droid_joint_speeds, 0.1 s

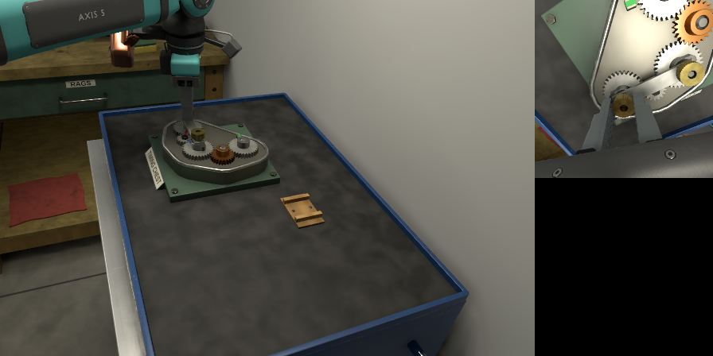R joints -16 -1 91 0 90 -135, 628 159 1054, 0 0 -100, -49 -87 0, 24. Camera 271 -518 1467, 52 61 -60, 80 -60 8

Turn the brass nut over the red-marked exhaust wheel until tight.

[-0.01, 0.01, -0.01, -0.01, 0.03, 2.04, 1.00]
